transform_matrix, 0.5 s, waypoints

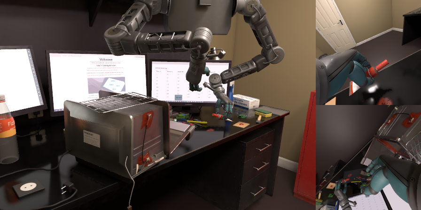R 325 -56 347, -76 54 -37, 4 -53 -85, 52, tips 15 13 125, 24 81 126, 6 80 125, -10 40 66. L 67 148 102, 19 -20 -96, -87 -49 -7, 26, tips 16 -26 124, 24 -66 126, 6 -68 125, -10 -43 56. Base. Camera 1364 -397 522, -96 14 -26, 14 99 2
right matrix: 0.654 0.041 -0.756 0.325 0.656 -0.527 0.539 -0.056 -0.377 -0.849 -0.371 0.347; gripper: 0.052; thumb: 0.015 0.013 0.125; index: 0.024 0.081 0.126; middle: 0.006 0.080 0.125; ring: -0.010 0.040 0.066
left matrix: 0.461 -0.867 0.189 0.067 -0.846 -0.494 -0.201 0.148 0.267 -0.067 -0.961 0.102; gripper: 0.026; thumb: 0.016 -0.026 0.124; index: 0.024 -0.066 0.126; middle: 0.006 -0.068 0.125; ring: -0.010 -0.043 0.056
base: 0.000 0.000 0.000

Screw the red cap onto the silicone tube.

right matrix: 0.518 0.346 -0.783 0.410 0.828 0.026 0.560 -0.052 0.214 -0.938 -0.273 0.399; index: 0.025 0.081 0.126; middle: 0.006 0.080 0.126
left matrix: 0.516 -0.850 0.108 0.054 -0.843 -0.526 -0.112 0.166 0.152 -0.033 -0.988 0.078; gripper: 0.010; thumb: 0.019 -0.054 0.114; index: 0.022 -0.052 0.122; middle: 0.005 -0.054 0.121
